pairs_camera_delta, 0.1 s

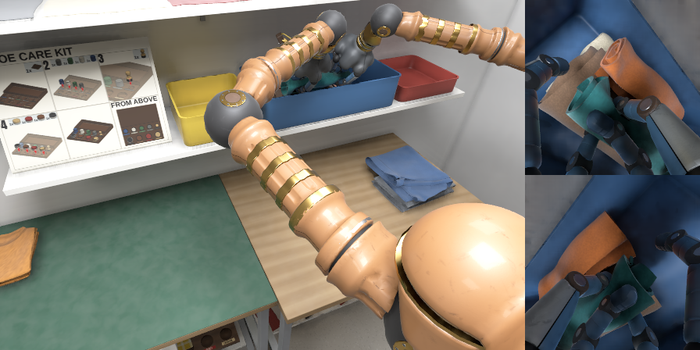R 249 -346 1161, -29 23 93, 28 95 -15, 12, tips 0 -13 180, 90 0 179, -1 19 183, 23 0 136. L 117 -313 1121, -19 20 96, -28 -95 15, 16, tips 0 13 180, 90 0 179, 0 -22 185, 24 -1 136. Base. Camera 920, 1 -77 -64

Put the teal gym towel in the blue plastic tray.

R: position x=+0 y=+1 z=+2 rotation rx=-0.7 ry=+0.1 rz=-0.1 grip=-12 thumb thumb_x=+0 thumb_y=+7 thumb_z=-4 index index_x=+0 index_y=+0 index_z=+0 middle middle_x=+1 middle_y=-14 middle_z=-6 ring ring_x=-1 ring_y=+0 ring_z=+1 | L: position x=-1 y=+2 z=+2 rotation rx=-0.8 ry=+0.1 rz=-0.2 grip=-15 thumb thumb_x=+0 thumb_y=-8 thumb_z=-4 index index_x=+0 index_y=+0 index_z=+0 middle middle_x=+0 middle_y=+14 middle_z=-6 ring ring_x=-1 ring_y=+1 ring_z=+2
